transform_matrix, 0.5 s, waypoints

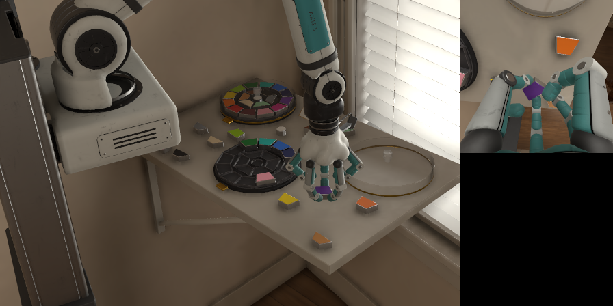R 480 -20 64, 0 0 -100, -46 -89 0, 29, tips 0 -23 147, 26 -9 108, 13 18 146, -13 18 147, -25 -9 108. Base. Camera -103 -1139 956, 27 80 -53, 93 -37 -8
matrix: 0.885 -0.465 -0.001 0.480 -0.465 -0.885 -0.003 -0.020 0.001 0.003 -1.000 0.064; gripper: 0.029; thumb: 0.000 -0.023 0.147; index: 0.026 -0.009 0.108; middle: 0.013 0.018 0.146; ring: -0.013 0.018 0.147; little: -0.025 -0.009 0.108
base: 0.000 0.000 0.000

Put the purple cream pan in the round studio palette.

matrix: 0.891 0.454 -0.002 0.485 0.454 -0.891 0.004 0.111 0.000 -0.004 -1.000 0.064; gripper: 0.014; thumb: 0.000 -0.014 0.143; index: 0.026 -0.009 0.109; middle: 0.010 0.012 0.143; ring: -0.009 0.011 0.143; little: -0.026 -0.008 0.109
